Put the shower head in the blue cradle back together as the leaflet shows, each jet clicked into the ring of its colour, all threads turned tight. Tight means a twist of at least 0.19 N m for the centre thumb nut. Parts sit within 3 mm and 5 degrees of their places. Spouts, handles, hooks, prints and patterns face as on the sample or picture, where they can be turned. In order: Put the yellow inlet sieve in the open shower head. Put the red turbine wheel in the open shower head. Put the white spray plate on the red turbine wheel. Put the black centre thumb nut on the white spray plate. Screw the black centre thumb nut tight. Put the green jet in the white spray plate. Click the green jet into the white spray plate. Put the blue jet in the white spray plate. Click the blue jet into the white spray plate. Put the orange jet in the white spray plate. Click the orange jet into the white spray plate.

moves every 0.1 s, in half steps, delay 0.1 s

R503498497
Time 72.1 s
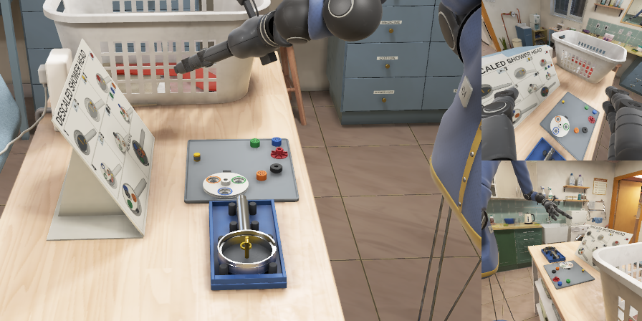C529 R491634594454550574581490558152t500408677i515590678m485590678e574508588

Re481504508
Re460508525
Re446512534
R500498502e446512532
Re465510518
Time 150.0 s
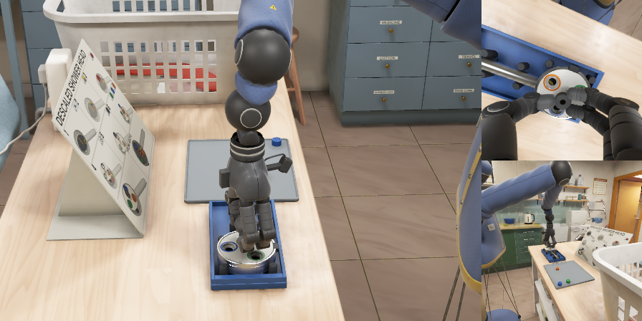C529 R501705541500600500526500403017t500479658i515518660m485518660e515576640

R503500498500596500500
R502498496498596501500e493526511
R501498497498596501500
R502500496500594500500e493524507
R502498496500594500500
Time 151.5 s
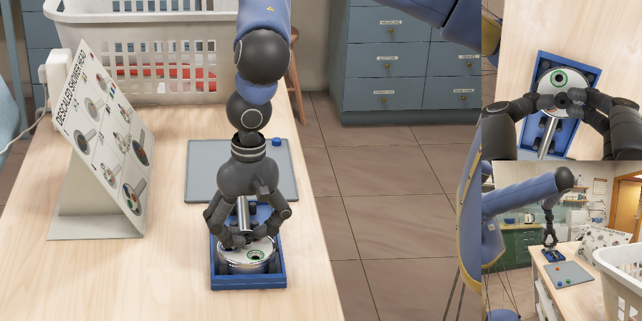C529 R502705541500600500405500470018t500478658i515518660m485518660e513585643

R502498499500424500500t500496500i500504500m500504500e510472494
R500498500502414499500i500504500m500504500
R499496498502406499500
R502500499502404499500i500502500m500503500e507478493
R501498497500404500500m500502500
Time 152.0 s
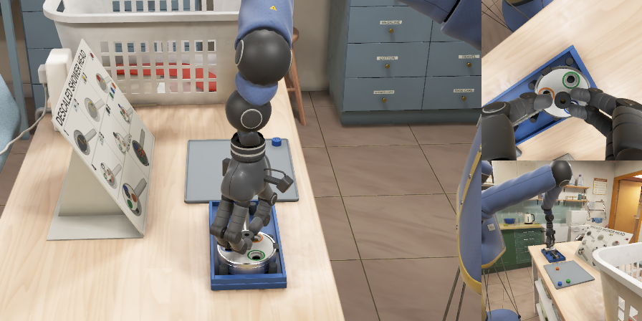C529 R501705541500600501452501412027t500474658i515523660m485523660e515577640

R501496497500404500500i500501500
R501498497500408500500t500501500e501498502
R501498497500410500500
R501498497502408499500
R501498497503404501500e508476486
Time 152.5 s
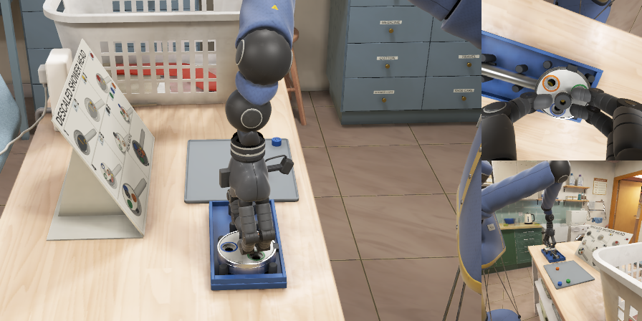C529 R501705541500600500537500407028t500474658i515524660m485525660e517572638

R500498496501402502500
R501498497500404500500e510476489
R501498497502404499500
R502498499502404499500e511474484
R502498496502402499500
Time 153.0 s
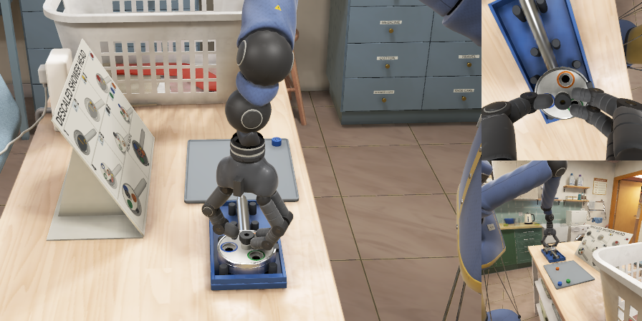C529 R501705541500600501596500473028t500474658i515524660m485525660e519565634

R501496497500402500500
R501498497500404500500e510476486
R501498497500404500500
R502498496502404499500
R502498496502402499500e513476480
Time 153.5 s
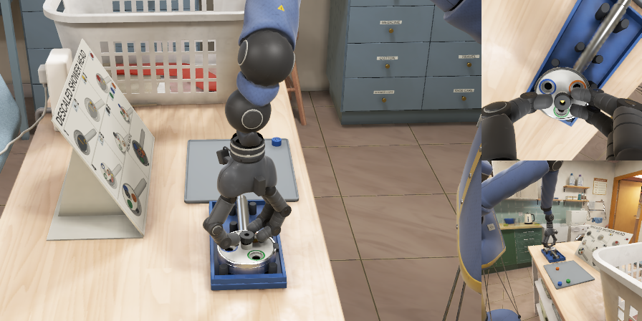C529 R501705541500600500580500560028t500474658i515524660m485525660e523558629

R502498496500402500500
R503498498500404500500e514474482
R502496499500404500500
R502498496502404499500
R503498498502404499500e513476475
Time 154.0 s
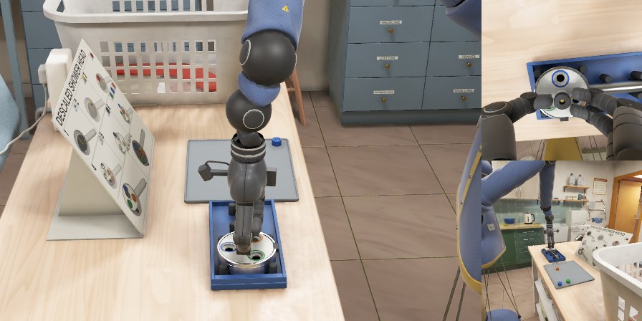C529 R501705541500600500501500600028t500474658i515524660m485525660e527550623

R503498498500402500500
R502498499500402500500
R502498499502404499500e516478473
R502498499502404499500
R503498498500402500500e516476473
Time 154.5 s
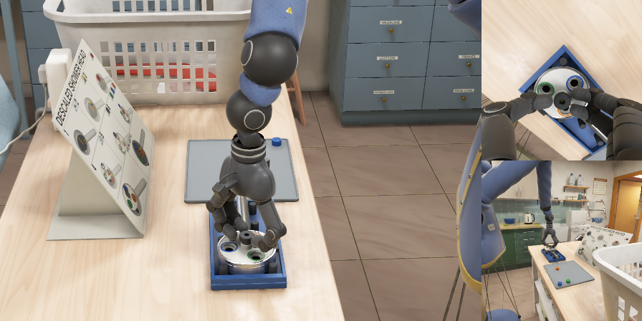C529 R501705541500600501422499562028t500474658i515524660m485525660e531543616

R503498498500402500500
R502498499500410500500
R502498499500444500500
hold
hold
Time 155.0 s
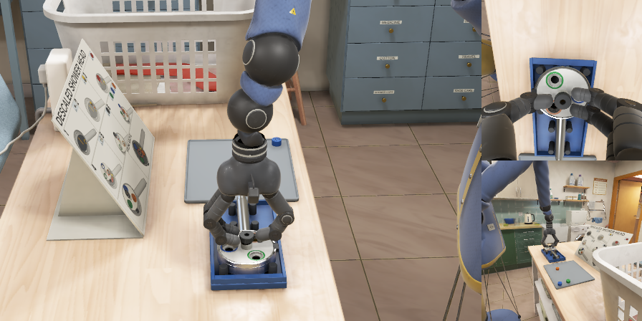C529 R502705541500600500400500496028t500474658i515524660m485525660e535538610

R501498497
Rt500504500i500496500m500496500
Rt500505500i500495500m500495500
Ri500495500m500495500
R501498497502502499500t500498500i500495500m500495500
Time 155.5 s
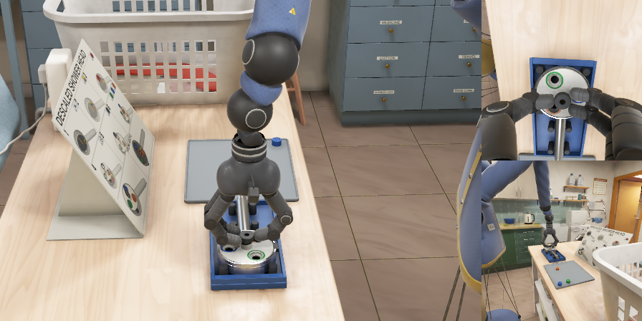C529 R502705541500600500400500496021t500477658i515521660m485521660e535538610

R501498497502504499500i500495500m500495500
R501500497500512500500i500501500m500495500
R503500498500526500500t500501500i500500499m500500499e495508508
R503498498500558500500t500504499i500499499m500500499
R502498496500586500500t500506498i500496498m500498498
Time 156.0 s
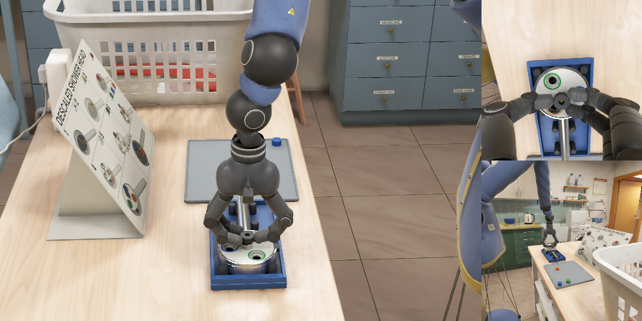C529 R502705541500600501401500512020t500476658i515518660m485518660e535538611

R501500497499598503500t500506498i500495498m500496498e479526527
R501500497499598503500m500495498
R501498497500600500500
R501498497500600500500e479530527
R501498497500600500500t500505498i500495499
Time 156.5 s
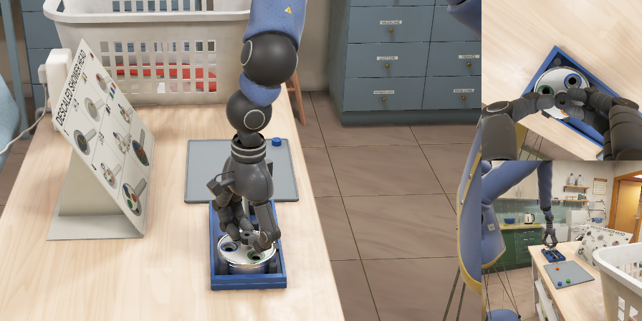C529 R502705541500600500450500586017t500478658i515517659m485517660e530545619

R502498496498600501500e483528522
R501498497499600503500
R501498497501600502500
R499500498500600500500e482532523
R499500498498600501500
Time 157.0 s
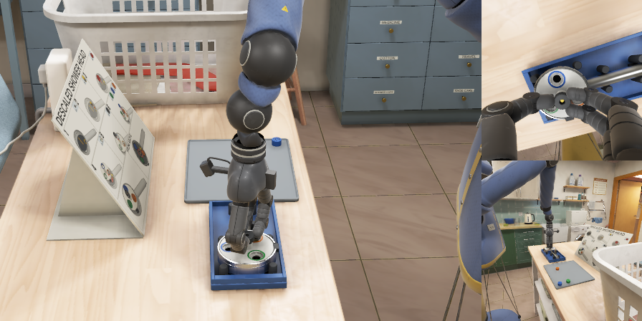C529 R501705541500600501540500592017t500478658i515517660m485517660e525552625

R500498500500600500500e485530521
R502498499500600500500
R501500497500600500500e486530518
R501498497498598501500
R502498499501596502500
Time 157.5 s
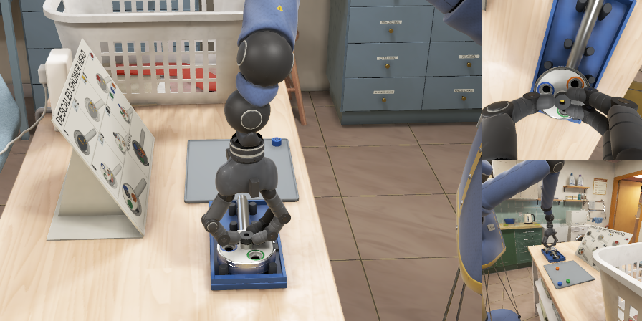C529 R501705541500600500598500522017t500478658i515517660m485517660e522560631

R502500499500594500500e486528516
R502500499500594500500
R502498499501596502500
R503500498499596503500e488530515
R502500499498596501500
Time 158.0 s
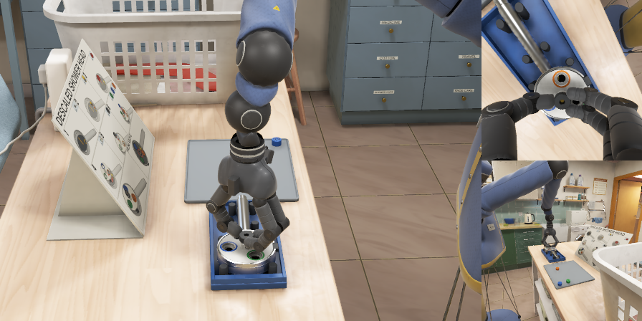C529 R501705541500600501578501437017t500478658i515516660m485517660e518568635

R502498499500594500500e491528515
R502500499500594500500
R503498498500596500500e491526513
R503498498498596501500
R503500498501596502500e490526511
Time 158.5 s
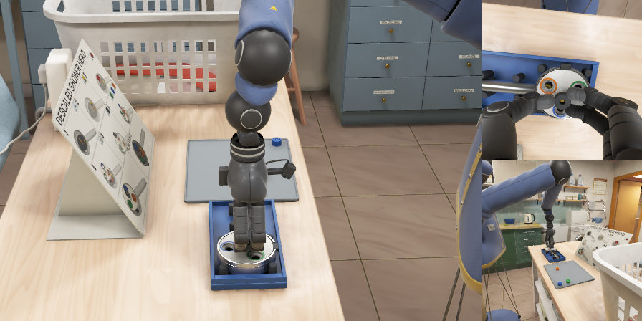C529 R501705541500600500499500400017t500478658i515517660m485517660e516575639

R503500498500596500500
R502500496500594500500e492526510
R502498496500594500500
R502498496501596502500e491524508
R503500498499594503500
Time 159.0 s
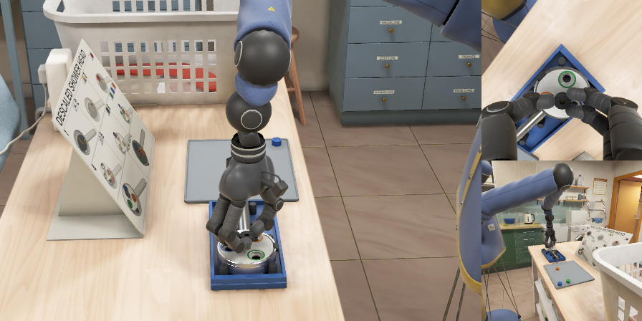C529 R502705541500600501421501438017t500478658i515517660m485517660e514581641

R502500496498566501500
R501498497500528500500e499506503
Rt500504498i500495497m500496499
Rt500503499i500496498m500497500
R503498498500500500500
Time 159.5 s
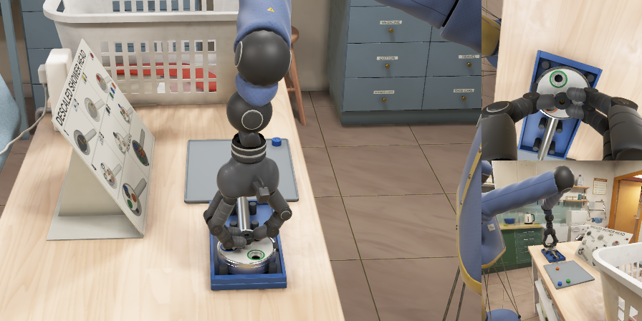C529 R502706541500600500404500473017t500478658i515516660m485517660e513584642

R502500499t500503499i500497498
Rt500501499i500499499m500499499
R502500499500496500500t500500499i500501500m500501500
R502500499500468500500t500498500i500502500m500502500
R502498499502432499500t500497500i500503500m500503500e504486495
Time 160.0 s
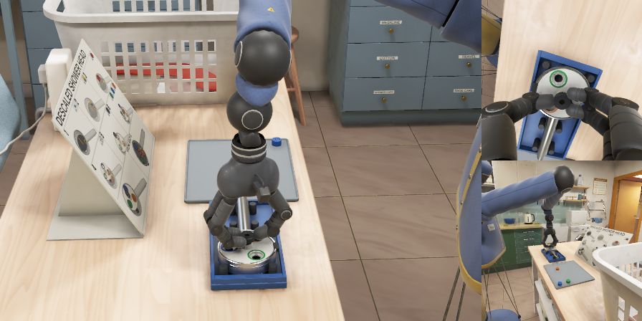C529 R502706541500600500405500469018t500477658i515518660m485518660e513585643

R502498499502410499500t500496500i500504500m500505500
R501498497500404500500t500496500i500506500m500506500e507478493
R501498497500402500500t500499500
R499498498502402499500
R501498497502402499500e507476489
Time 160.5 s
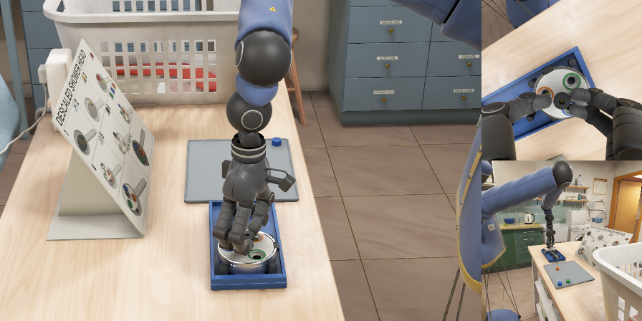C529 R502706541500600500461500408029t500473658i515524660m485524660e514579641

R501498497500404500500
R501496497500404500500e509476492
R500498500500404500500
R501498497500402500500e509476487
R501498497503402501500
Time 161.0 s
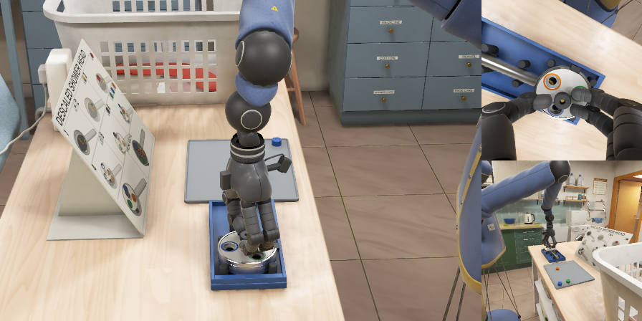C529 R501706541500600500549500413029t500473658i515525660m485525660e517572638

R500498496503404501500
R501498494500404500500e510478489
R501498497500404500500
R502498499502402499500e510474486
R501498497502402499500
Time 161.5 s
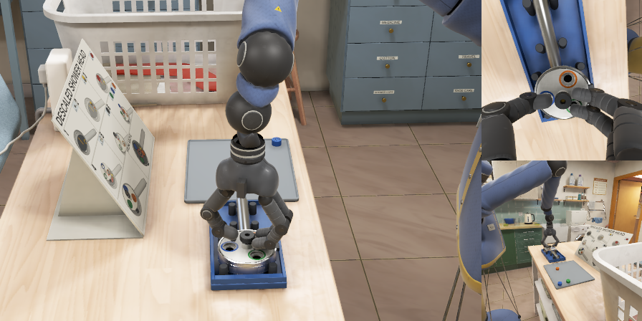C529 R501706541500600501599501485029t500473658i515525660m485525660e519565634

R501496494502404499500e511476484
R502498496500404500500
R503498498500402500500e514474484
R503498498500402500500
R501496497502404499500e512474478
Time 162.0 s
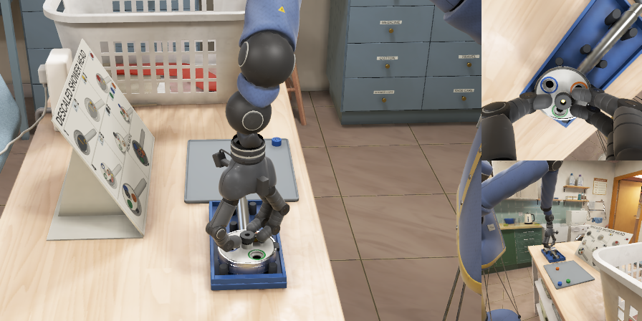C529 R501706541500600501572500570029t500473658i515525660m485525660e523557629

R501498497502404499500
R502498496500404500500e513476480
R503498498500404500500
R503498498500402500500
R502498499502402499500e513476475
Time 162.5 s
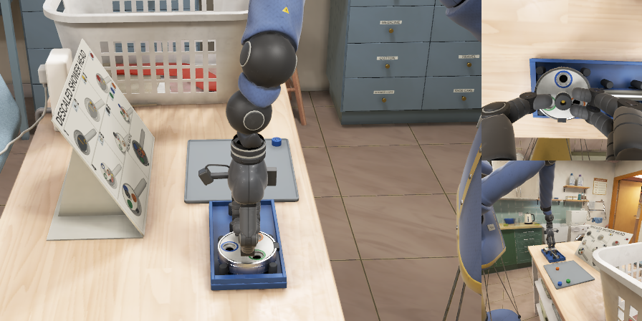C529 R501706541500600500489500599029t500473658i515525660m485525660e527550623

R502498499502404499500
R503498498502404499500e516476473
R503498498500404500500
R502496499500404500500
R502498499500402500500e515478472
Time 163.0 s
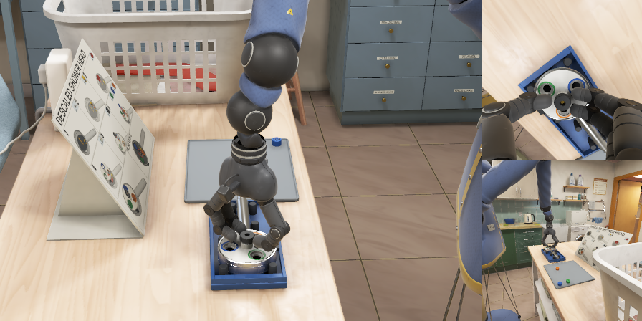C529 R502706541500600501415499552029t500473658i515525660m485525660e531543616

R502500499502404499500
R501498497502432499500
R502498499500472500500
hold
R502498499500500500500
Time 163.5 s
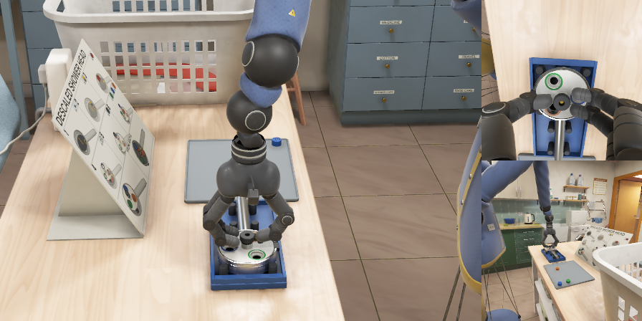C529 R502706541500600501400500496029t500473658i515525660m485525660e535538610

hold
Rt500504501i500499501m500498500
Rt500507501i500495501m500495500
Rt500506500i500495500m500495500
R501498497500502500500t500499500i500494500m500495500
